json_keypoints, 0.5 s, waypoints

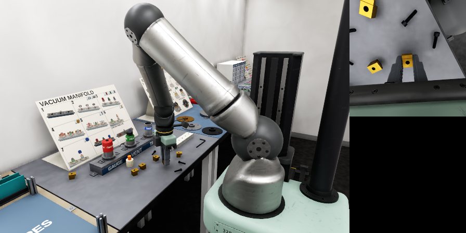R -113 -371 28, 0 0 -100, 51 86 0, 17. Base. Camera 582 109 494, -81 -50 -31, -53 85 -1
{"arm": {"points": [-112.8, -371.3, 147.9, -122.2, -387.4, 27.9, -103.2, -355.3, 27.9]}, "base": [0.0, 0.0, 0.000]}

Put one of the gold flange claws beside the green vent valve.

{"arm": {"points": [-109.8, -390.4, 219.6, -114.7, -398.9, 99.6, -104.4, -381.4, 99.7]}, "base": [-0.6, 0.0, 0.000]}
